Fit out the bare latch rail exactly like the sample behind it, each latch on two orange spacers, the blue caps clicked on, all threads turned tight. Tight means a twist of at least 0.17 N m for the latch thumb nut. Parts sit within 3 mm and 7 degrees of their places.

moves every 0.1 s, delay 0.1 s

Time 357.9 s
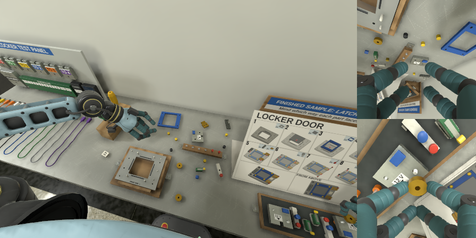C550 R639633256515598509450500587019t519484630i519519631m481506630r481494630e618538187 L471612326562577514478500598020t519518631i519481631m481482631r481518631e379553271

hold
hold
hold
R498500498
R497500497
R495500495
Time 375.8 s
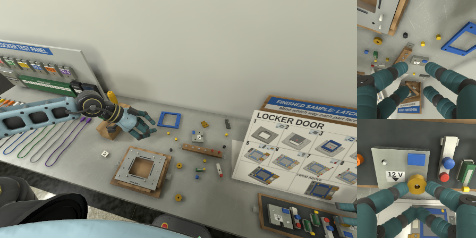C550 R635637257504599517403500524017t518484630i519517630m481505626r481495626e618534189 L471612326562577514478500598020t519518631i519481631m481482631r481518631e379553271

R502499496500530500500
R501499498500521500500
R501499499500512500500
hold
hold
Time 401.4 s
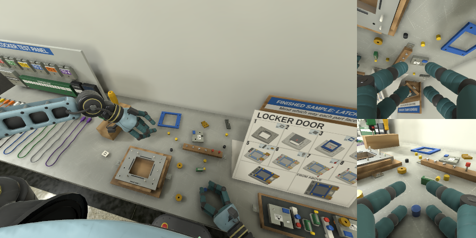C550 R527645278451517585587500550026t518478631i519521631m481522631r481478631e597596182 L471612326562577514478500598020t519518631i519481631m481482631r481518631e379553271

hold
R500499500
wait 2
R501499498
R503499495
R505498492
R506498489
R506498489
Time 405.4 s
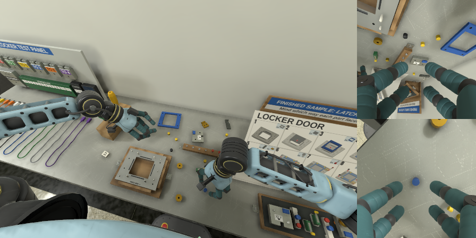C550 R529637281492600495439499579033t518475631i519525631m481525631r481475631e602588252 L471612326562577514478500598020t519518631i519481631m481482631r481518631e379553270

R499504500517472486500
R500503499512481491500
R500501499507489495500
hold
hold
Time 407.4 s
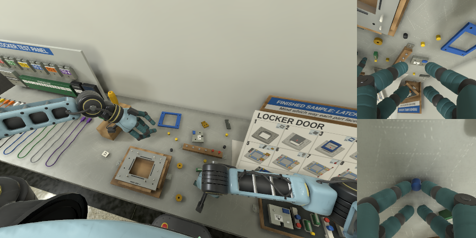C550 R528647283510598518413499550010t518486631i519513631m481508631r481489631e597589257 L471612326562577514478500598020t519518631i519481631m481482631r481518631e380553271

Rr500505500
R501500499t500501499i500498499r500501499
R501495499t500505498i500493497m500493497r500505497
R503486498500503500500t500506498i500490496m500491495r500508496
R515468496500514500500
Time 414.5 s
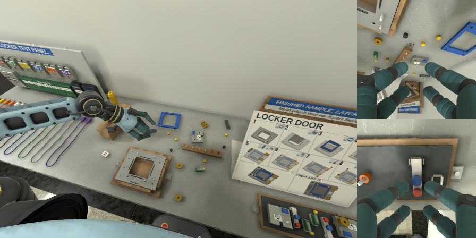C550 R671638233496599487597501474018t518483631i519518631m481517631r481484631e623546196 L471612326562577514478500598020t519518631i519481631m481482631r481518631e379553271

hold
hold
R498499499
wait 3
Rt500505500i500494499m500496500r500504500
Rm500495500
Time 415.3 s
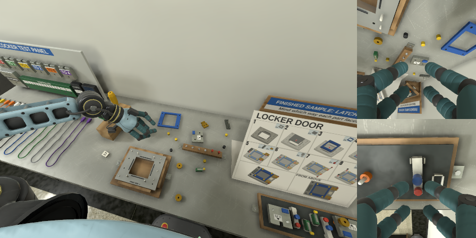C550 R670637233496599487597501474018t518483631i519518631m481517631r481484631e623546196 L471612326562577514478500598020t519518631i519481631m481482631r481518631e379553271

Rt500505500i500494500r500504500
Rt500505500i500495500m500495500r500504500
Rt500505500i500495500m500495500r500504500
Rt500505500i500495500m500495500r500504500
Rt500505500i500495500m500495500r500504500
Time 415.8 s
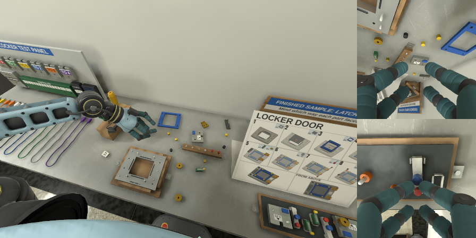C550 R670637233496599487597501474003t518491631i519510631m481510631r481489631e623546196 L471612326562577514478500598020t519518631i519481631m481482631r481518631e379553271

Ri500495500m500495500r500504500
Rr500504500
R500503499t500504498i500495497m500496498r500504498
R500507499500500499500t500505498i500493497m500494498r500506498
R500512499t500505498
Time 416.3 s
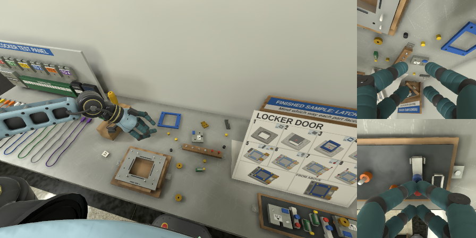C550 R670638233496599487597501474000t518494632i519507632m481506631r481493631e623546196 L471612326562577514478500598020t519518631i519481631m481482631r481518631e379553271

R499516499t500508496i500489495m500490495r500510495
R499517499t500509496i500487494m500489494r500511494
R500515499t500509496i500486494m500488494r500512494
R500506500t500510496i500484493m500487493r500513494
R501497499i500483493m500486493r500514493
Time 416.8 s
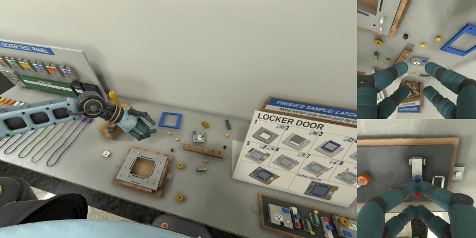C550 R672639233498599488596499474000t518495631i519508631m481505631r481494631e625547197 L472613326563577514478500598020t519518631i519481631m481482631r481518631e381553272

R501495499t500511495i500481492m500485492r500515492
R500495499t500512494i500480491m500484491r500516492
Rt500514493i500480490m500482490r500518491
Ri500479488m500481489r500519490
Rt500516492i500478487r500520489
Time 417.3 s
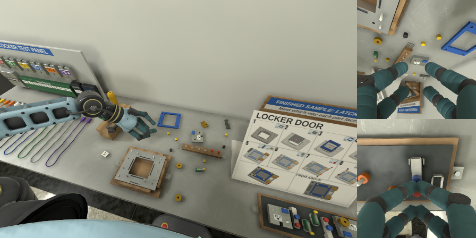C550 R670638233496599487597500474000t518494631i519507632m481505631r481494631e622546196 L471612326562577514478500598020t519518631i519481631m481482631r481518631e379553271

Ri500476486m500479487r500521488
R499492500500498500500t500514492i500479488m500482489r500518489
R498483500500494500500t500502496i500492494m500495495r500506495
R492470505500483500500t500487500i500511499m500512500r500489500
R481455515500466500500t500481501i500518500m500519501r500482501
R468447525499451500500
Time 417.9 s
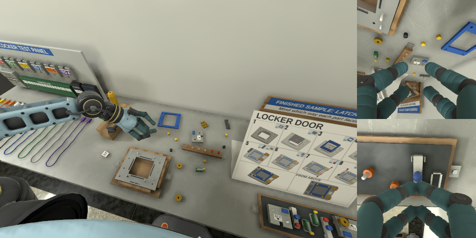C550 R670635233497599486598500478000t518494630i519506630m481506630r481493630e622544194 L471612326562577514478500598020t519518631i519481631m481482631r481518631e379553271

R455449534499442500500
R446459541499439499500
R439470544499438499500
R434481545498438500500
R432489545498438500500
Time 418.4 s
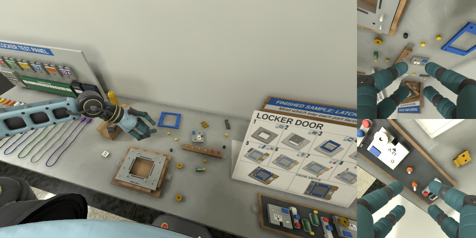C550 R653615248510599487583499556031t518476631i519523631m481524631r481476631e619537188 L471612326562577514478500598020t519518631i519481631m481482631r481518631e379553271

R430494544499438500500e508513512
R428498542500438499500
R426499540500438499500
R425500538500438499500
R425500536501437500500
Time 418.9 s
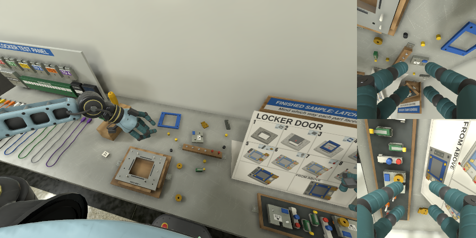C550 R624612266519598499507500600031t518476631i519524631m481524631r481476631e621541193 L471613326562577514478500598020t519518631i519481631m481482631r481518631e379553271

R424500534501437500500
R424499532501438500500
R423499530501438500500
R423499528502438500500
R422500526502438500500
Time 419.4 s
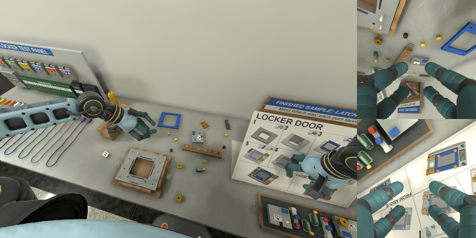C550 R593612282514598515426501567031t518476631i519524631m481524631r481476631e626554209 L471613326562577514478500598020t519518631i519481631m481482631r481518631e379553271

R421500524502439500500
R421502521502439501500
R421505519502438501500e479531559
R422510517502438501500e474526558
R422515515502438501500
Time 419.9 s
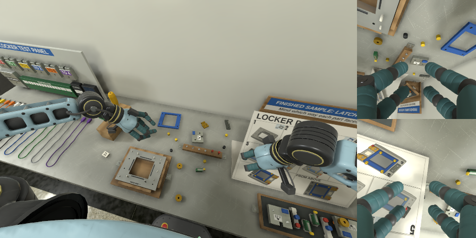C550 R560613292497598522401500484031t518476631i519524631m481524631r481476631e621570233 L471613326562577514478500598020t519518631i519481631m481482631r481518631e379553271

R423522513502438502500
R427531511502438502500
R433542508501439502500
R445548506501443502500
R463547503501453502500
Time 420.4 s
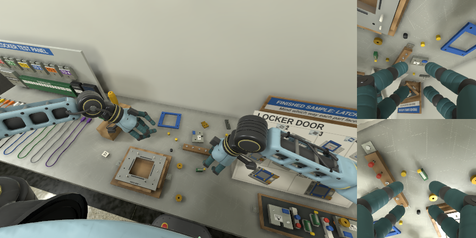C550 R528623298479597511452500412031t518476631i519524631m481524631r481476631e606579255 L471612326562577514478500598020t519518631i519481631m481482631r481518631e379553270

R480538501501466502500
R493523499501481502500
R499511499
hold
hold
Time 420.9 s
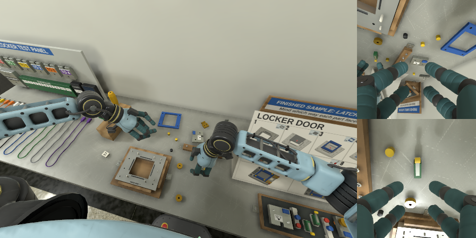C550 R518636299474597501497500400031t518476631i519524631m481524631r481476631e598584260 L471612326562577514478500598020t519518631i519481631m481482631r481518631e379553270

hold
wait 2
R502499499
hold
R502500499
hold
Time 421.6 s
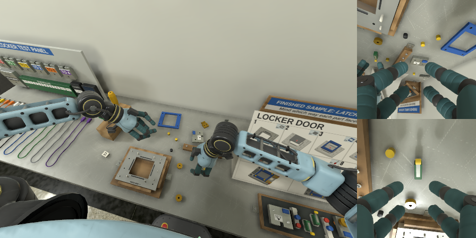C550 R518637299474597501498500400031t518476631i519524631m481524631r481476631e598584260 L471612326562577514478500598020t519518631i519481631m481482631r481518631e379553270

hold
R501508498t500506500i500496500m500495500r500505500
R500516497
R500521497t500506500i500496500m500495500r500505500
R499521497t500506500i500496500m500495500r500505500
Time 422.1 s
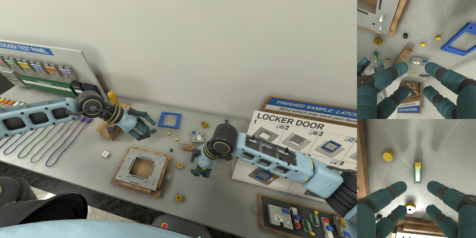C550 R518640299474597501498500400023t518481631i519521631m481520631r481480631e598584259 L471612326562577514478500598020t519518631i519481631m481482631r481518631e379553270

R500516498t500506500i500496500m500495500r500505500
R500512498t500506500i500496500m500495500r500505500
Rt500506500i500496500m500495500r500505500
Rt500506500i500496500m500495500r500505500
Ri500496500m500495500r500505500
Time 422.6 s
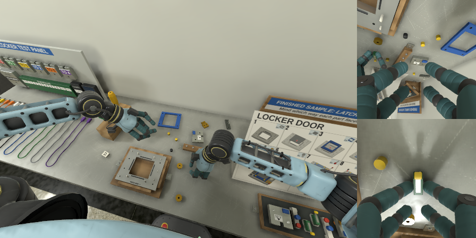C550 R518646299474597501498500400010t518490632i519516631m481513631r481487631e597587258 L471612326562577514478500598020t519518631i519481631m481482631r481518631e379553270

R501500499t500500499i500501500m500495500r500505500
Rm500495500r500505500
Rm500495500r500505500
Rt500504499i500494498m500496498r500504498
Rt500511496i500483494m500486493r500513493
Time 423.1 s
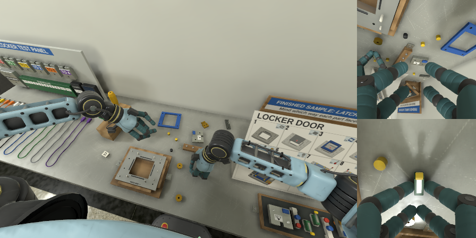C550 R518646299474597501497500400010t518490631i519517631m481507632r481493631e597587258 L471612326562577514478500598020t519518631i519481631m481482631r481518631e379553270

Rt500517492i500474488m500477486r500522486
R501498499t500518490i500472485m500475483r500525484
R501493499t500518490i500472485m500475484
R503485498500501500500
R514469494500507500500
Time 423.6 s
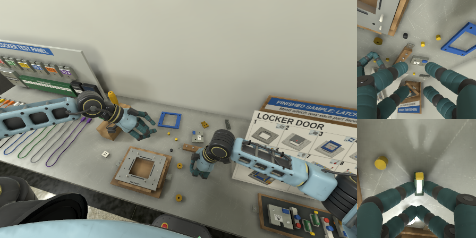C550 R518645299474597501497500400005t518493630i519515631m481505630r481495630e598587258 L471612326562577514478500598020t519518631i519481631m481482631r481518631e379553270

R529457487500514500500
R548458480500520500500
R562468474500522500500
R571482471499523500500
R574492469499523500500
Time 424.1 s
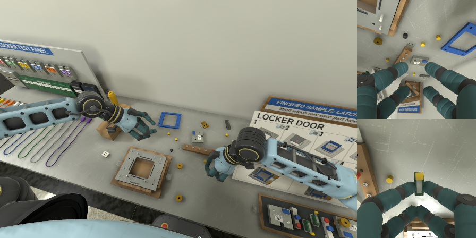C550 R534631292474596508475501403005t518493630i519515631m481505630r481495630e610580249 L471612326562577514478500598020t519518631i519481631m481482631r481518631e379553270

R575497469499523499500
R576499469499523499500
R576500469499523499500
R576500468499523500500
R576500469500523500500
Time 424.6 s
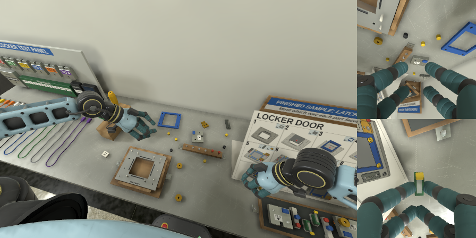C550 R562629281478596514447500415005t518493630i519514631m481505630r481495630e625564217 L471612326562577514478500598020t519518631i519481631m481482631r481518631e379553271

R576499469500523499500
R576499470500523499500e485451447
R576499470499522499500e482460456
R575500470500523500500e481468463
R575500469500523500500e481475469
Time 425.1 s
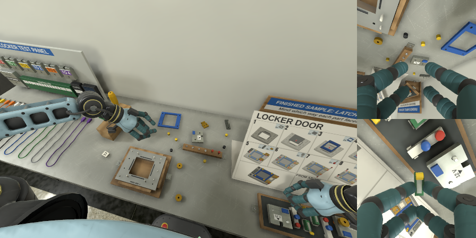C550 R598630268484596521420500440005t518493630i519514631m481505630r481495630e621541192 L471612326562577514478500598020t519518631i519481631m481482631r481518631e379553271

R575499470500523499500
R576499470500523499500
R575499470499523499500
R575499469499523499500
R575499469500523499500
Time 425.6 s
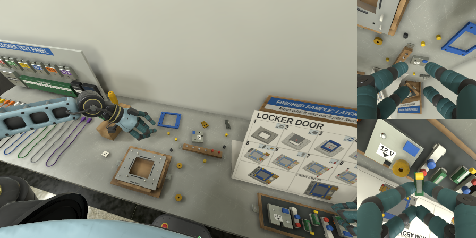C550 R630629256492596525405500470005t518493630i519514631m481505630r481495630e615533182 L471612326562577514478500598020t519518631i519481631m481482631r481518631e379553271

R575500469500523499500
R574500470500523499500
R574502470499523499500
R573508471499523500500
R569515473499522499500
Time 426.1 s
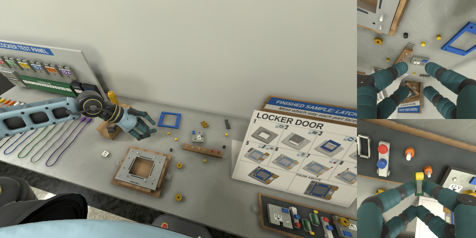C550 R662630243500596526400499503005t518493630i519514631m481505630r481495630e615536182 L471612326562577514478500598020t519518631i519481631m481482631r481518631e379553271

R553523479500519499500
R536527485500515499500
R518521492499510499500
R507511497499505499500
hold
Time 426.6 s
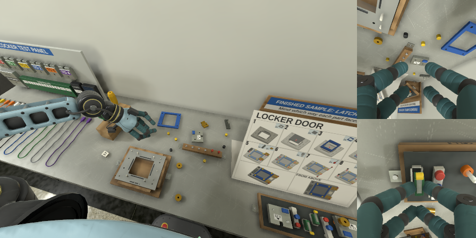C550 R680638235506597525403499526005t518493630i519514631m481505630r481495630e620544189 L471612326562577514478500598020t519518631i519481631m481482631r481518631e379553271

hold
hold
hold
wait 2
R497499500
hold
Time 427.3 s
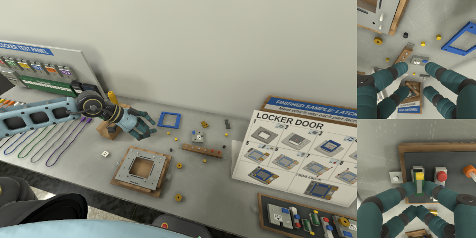C550 R680639235507597525404500526005t518493630i519515631m481505630r481495630e620545190 L471612326562577514478500598020t519518631i519481631m481482631r481518631e379553271

R497499500
hold
hold
hold
R500500498507500498500
